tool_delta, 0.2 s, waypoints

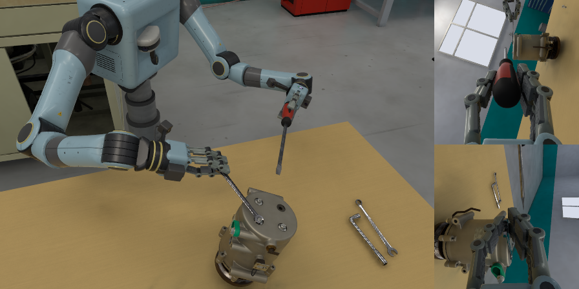R 19 565 573, 90 40 20, 41 -91 -2, 5. L 214 610 850, -37 -15 -92, -28 96 -4, 30. Camera 824, 1 65 76, 100 -1 0

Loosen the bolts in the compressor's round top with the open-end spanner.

R506500509500492501495 L499496506500500500471
